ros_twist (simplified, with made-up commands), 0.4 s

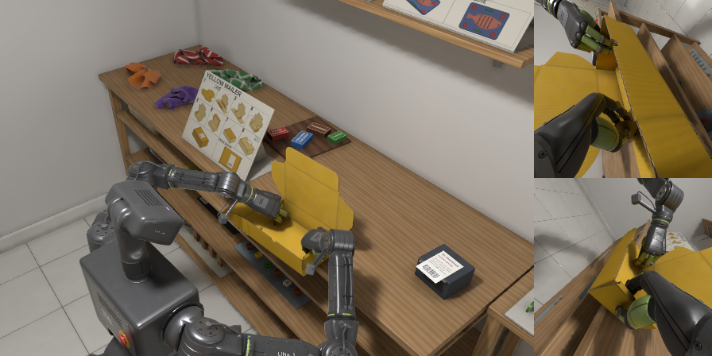R 528 -123 888, 34 6 -94, -2 100 6, 6, tips 15 39 122, 23 60 125, 6 61 124, -10 43 56, -22 42 50. L 569 104 880, 60 17 -78, -28 96 -1, 5, tips 16 -40 121, 25 -61 125, 4 -59 123, -10 -43 56, -22 -42 51. Base. Camera -303 -823 2022, 53 59 -61, 74 -67 0

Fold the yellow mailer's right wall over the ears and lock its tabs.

right_twist: {linear: {x: 0.000, y: 0.000, z: 0.000}, angular: {x: 0.00, y: 0.00, z: 0.00}}
right_gripper: {position: 0.000}
right_thumb: {thumb_x: -0.002, thumb_y: -0.003, thumb_z: 0.001}
right_index: {index_x: 0.000, index_y: 0.000, index_z: 0.000}
right_middle: {middle_x: 0.000, middle_y: 0.000, middle_z: 0.000}
right_ring: {ring_x: 0.000, ring_y: 0.000, ring_z: 0.000}
right_little: {little_x: -0.001, little_y: -0.003, little_z: 0.003}
left_twist: {linear: {x: -0.046, y: -0.027, z: 0.110}, angular: {x: -0.04, y: 0.03, z: 0.02}}
left_gripper: {position: 0.024}
left_thumb: {thumb_x: -0.003, thumb_y: 0.038, thumb_z: 0.006}
left_index: {index_x: -0.003, index_y: -0.016, index_z: 0.000}
left_middle: {middle_x: 0.006, middle_y: -0.023, middle_z: 0.003}
left_ring: {ring_x: 0.000, ring_y: 0.005, ring_z: 0.019}
left_little: {little_x: 0.001, little_y: 0.006, little_z: 0.008}
cmd_vel: {linear: {x: 0.000, y: 0.000}, angular: {z: 0.000}}
